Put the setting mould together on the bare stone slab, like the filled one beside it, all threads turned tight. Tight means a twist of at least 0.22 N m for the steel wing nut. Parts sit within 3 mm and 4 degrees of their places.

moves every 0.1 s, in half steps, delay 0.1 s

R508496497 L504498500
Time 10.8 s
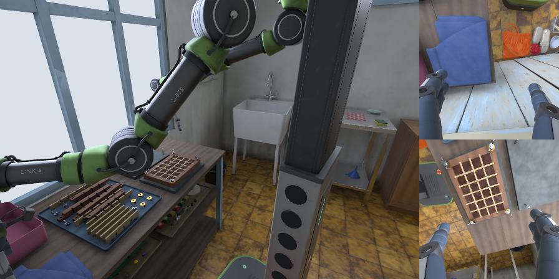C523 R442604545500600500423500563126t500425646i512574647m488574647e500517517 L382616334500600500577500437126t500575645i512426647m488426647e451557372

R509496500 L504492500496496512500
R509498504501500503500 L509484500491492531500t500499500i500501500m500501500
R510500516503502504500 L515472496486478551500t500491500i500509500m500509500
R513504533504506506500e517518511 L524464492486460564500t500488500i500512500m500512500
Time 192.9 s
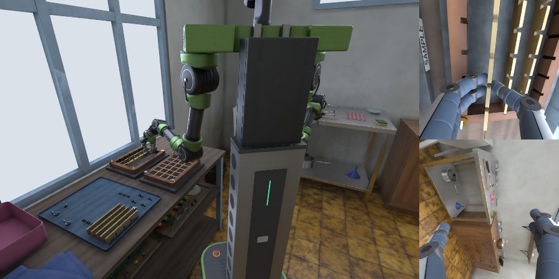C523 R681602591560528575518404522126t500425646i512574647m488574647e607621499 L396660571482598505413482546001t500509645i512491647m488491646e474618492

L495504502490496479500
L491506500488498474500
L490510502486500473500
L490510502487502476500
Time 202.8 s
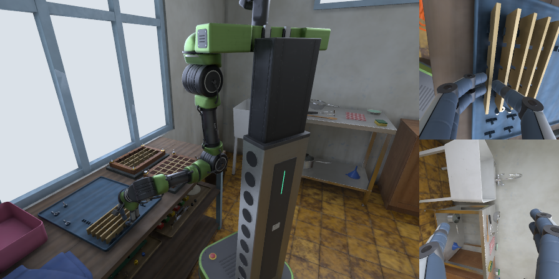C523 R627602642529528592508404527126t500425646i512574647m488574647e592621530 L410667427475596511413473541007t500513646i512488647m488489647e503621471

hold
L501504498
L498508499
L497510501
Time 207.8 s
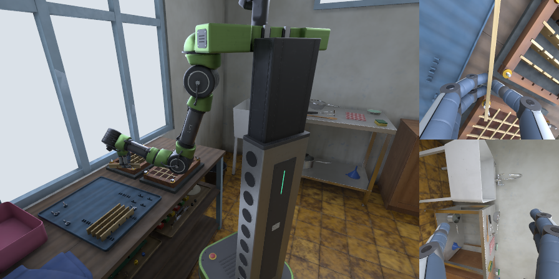C523 R626602642529528592508404527126t500425646i512574647m488574647e592621530 L382649518501599516513483598001t500510645i512491647m488492647e460616470

L458536653497562501500
L463542629498552504500
L475536592499538502500
L484526559501524503500
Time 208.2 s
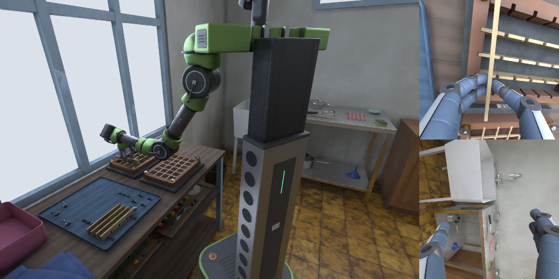C523 R626602642529528592508404527126t500425646i512574647m488574647e592621530 L375656541506599513543486589001t500510645i512491647m488492647e444606482

L492514530
hold
hold
hold
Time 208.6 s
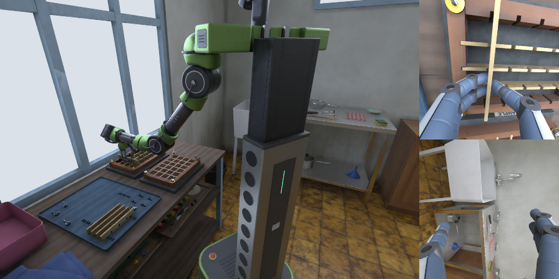C523 R627602642529528592508404526126t500425646i512574647m488574647e592621530 L374658544506599513548486587001t500510645i512491647m488492647e441603485

hold
L502502496
L501506494501500503500
L500508491501502503500
L500506491
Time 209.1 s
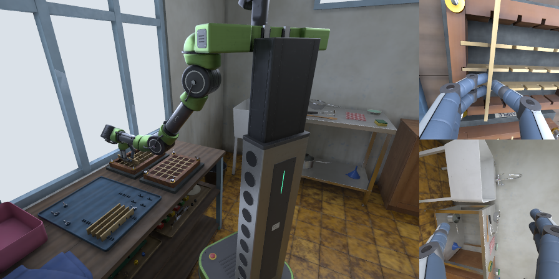C523 R626602642529528592508404527126t500425646i512574647m488574647e592621530 L374659544505599514548486587001t500510645i512491647m488492647e441603485

L502504492499502502500
L505502494496498503500
L506504496492496503500
L505504498487494505500
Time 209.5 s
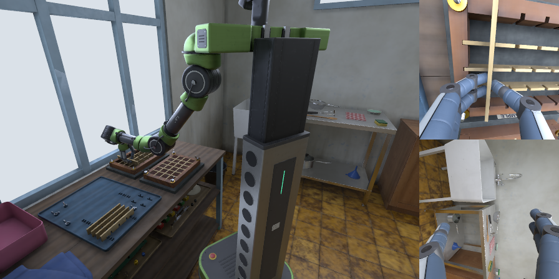C523 R626602642529528592508404526126t500425646i512574647m488574647e592621530 L375659543504599512548488587001t500510645i512491647m488492647e442604484

L503504504479496510500
L503504508473498514500
L505508509473500514500
L505510509476500513500
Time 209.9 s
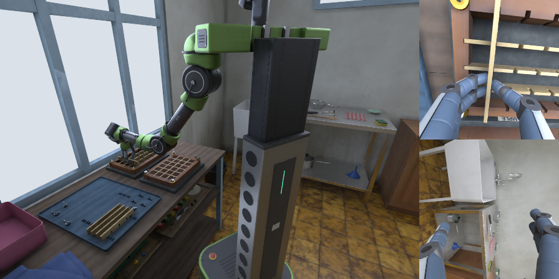C523 R627602642529528592508404527126t500425646i512574647m488574647e592621530 L375660544498600499547502588001t500510646i512492647m488492647e444604487

L502508505485500508500
hold
hold
L503498499
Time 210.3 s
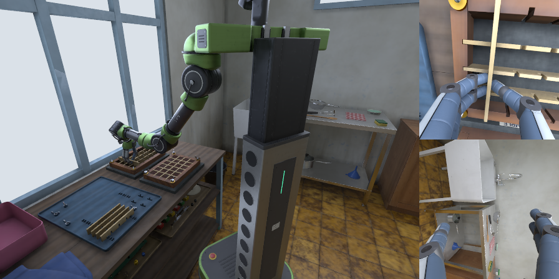C523 R626602642529528592508404527126t500425646i512574647m488574647e592621530 L375662544495600492546510588001t500510646i512492647m488492647e444604489

hold
hold
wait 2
L503496499
hold
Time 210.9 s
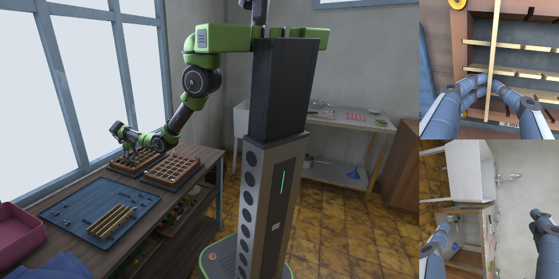C523 R626602642529528592508404527126t500425646i512574647m488574647e592621530 L375662545495600492546510588001t500510646i512492647m488492647e444604489

hold
hold
L501496498503500504500
L502496496505502504500
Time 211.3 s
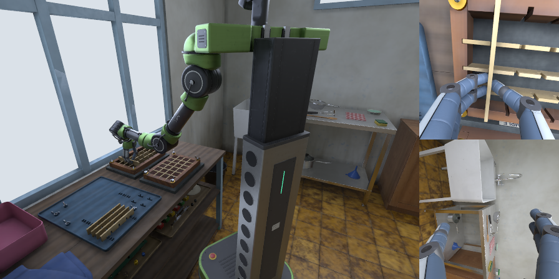C523 R626602642529528592508404526126t500425646i512574647m488574647e592621530 L375661545495600492546510588001t500510646i512492647m488492647e445604489

L502498496
L501500498504500502500t500492497i500507497m500506498
L501502498t500497499i500502499m500502499
Lt500501500i500499500m500499500
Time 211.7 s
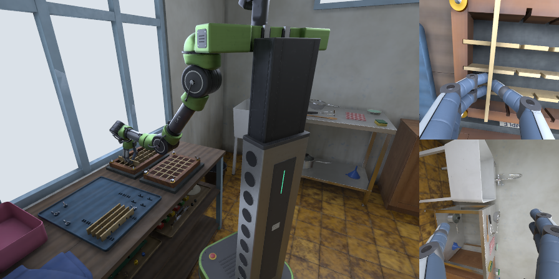C523 R627602642529528592508404526126t500425646i512574647m488574647e592621530 L375661544493600494547508588001t500510646i512491647m488492647e446605488

Lt500502500i500498500m500498500
Lt500504500i500497500m500497500
Lt500504500i500496500m500496500
Li500496500
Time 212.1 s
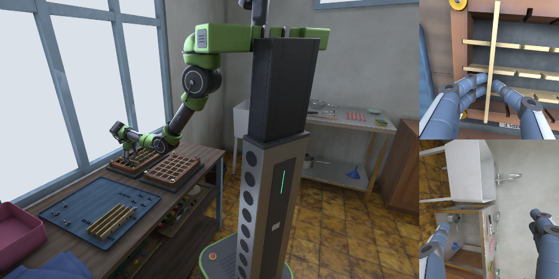C523 R626602642529528592508404527126t500425646i512574647m488574647e592621530 L375662544493600495547508588007t500513646i512489647m488489647e446605488

hold
hold
hold
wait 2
L502488496
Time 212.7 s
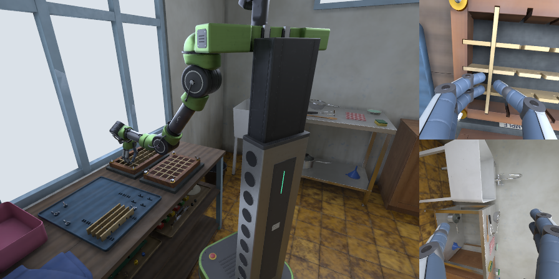C523 R626602642529528592508404527126t500425646i512574647m488574647e592621530 L375662544493600495547508588012t500515646i512485647m488486647e446605488

L504478493500498500500t500498499i500502499m500502499
L507466477503492499500t500495498i500504498m500504498
L511460454503482499500t500499500i500501500m500501500
L518466418506468496500t500496499i500503499m500503499
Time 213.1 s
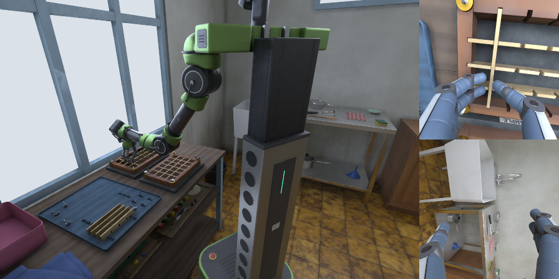C523 R626602642529528592508404527126t500425646i512574647m488574647e592621530 L376657541493600495543507590007t500512645i512488646m488489646e448607486

L527478386509454495500t500494497i500505498m500505498
L534490358512444495500t500490496i500508497m500508497
L538496341513436495500t500502501i500499501m500499501
L542500329515432496500m500496502
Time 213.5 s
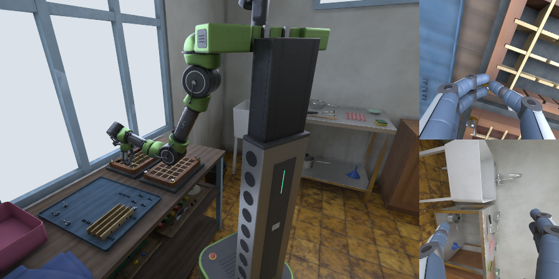C523 R626602642529528592508404526126t500425646i512574647m488574647e592621530 L381655520496600500515501599000t500506642i512493644m488493644e460615473

L544500325514430498500
L544500325516430499500
L544498325515430501500
L544500325514430503500
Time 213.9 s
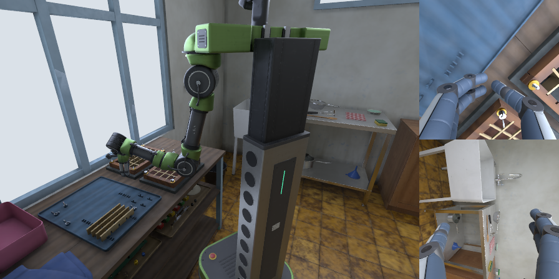C523 R627602642529528592508404526126t500425646i512574647m488574647e592621530 L388655492496600508475491596007t500512645i512489646m488489646e478621462

L544500325513430504500
L544500325513430506500
L544502325513430506500
L543510327512430508500
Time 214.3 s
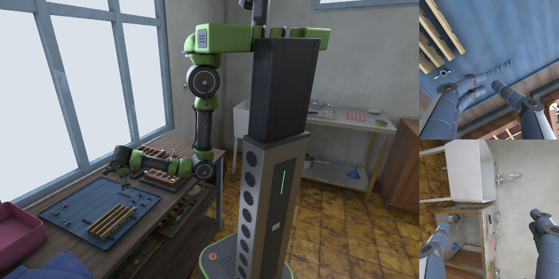C523 R627602642529528592508404526126t500425646i512574647m488574647e592621530 L395655463488598514440482578007t500512645i512488646m488489646e494622461

L542522333511432510500
L537534351506440510500
L530538375505450509500
L522534410502464505500
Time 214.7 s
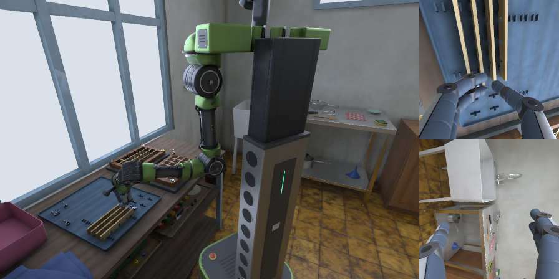C523 R627602642529528592508404527126t500425646i512574647m488574647e592621530 L401659438478597514418474550007t500512645i512488646m488489646e501621466

L513526442501478503500
L506516470499488502500
hold
hold
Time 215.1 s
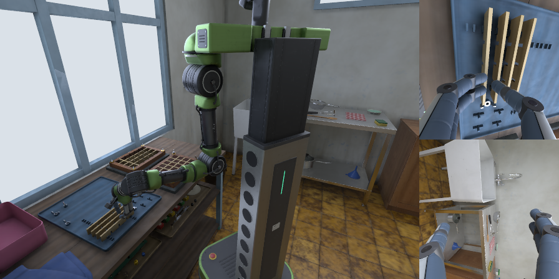C523 R627602642529528592508404526126t500425646i512574647m488574647e592621530 L403662431475596512413472541007t500512645i512488646m488489646e501621468

hold
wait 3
L498502499
hold
hold
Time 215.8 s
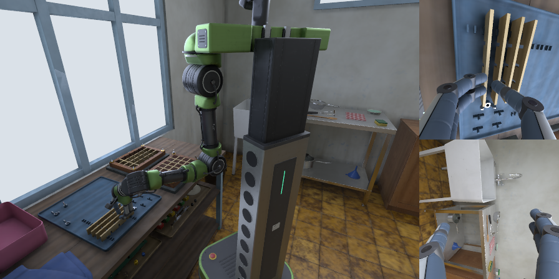C523 R627602642529528592508404527126t500425646i512574647m488574647e592621530 L403662431475596512413472541007t500512645i512488646m488489646e501621468

hold
L501506498
L502514496
L502522496
L501528498
